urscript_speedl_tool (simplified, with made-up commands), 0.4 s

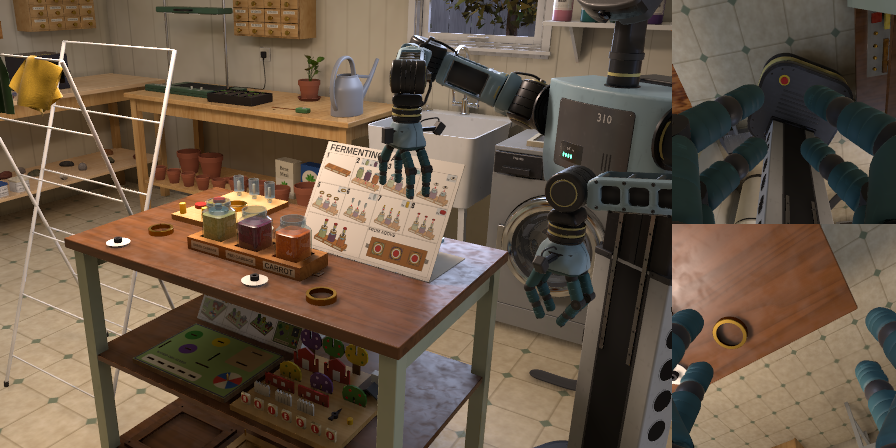R 143 391 1334, 0 100 0, 43 0 -90, 93, tips 19 -54 131, 19 55 132, -19 55 132, -19 -55 132. L 382 528 1028, 0 100 0, -71 0 71, 22, tips 18 19 131, 19 -19 131, -19 -18 131, -19 19 131. Base. Camera 678, 0 34 94, 100 -1 0

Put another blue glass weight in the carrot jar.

right: speedl(in_tool([0.121, -0.079, -0.162, -0.22, -0.19, -0.39]), a=5)
right: rq_move(117)
right: set_thumb([0.000, 0.041, -0.001])
right: set_index([0.000, -0.036, -0.001])
right: set_middle([0.000, -0.036, -0.001])
right: set_ring([0.000, 0.036, -0.001])
left: speedl(in_tool([0.000, 0.000, 0.000, 0.00, 0.00, 0.00]), a=5)
left: rq_move(204)
left: set_thumb([0.000, 0.000, 0.000])
left: set_index([0.000, 0.000, 0.000])
left: set_middle([0.000, 0.000, 0.000])
left: set_ring([0.000, 0.000, 0.000])
set_base([0.000, 0.000, 0.000])
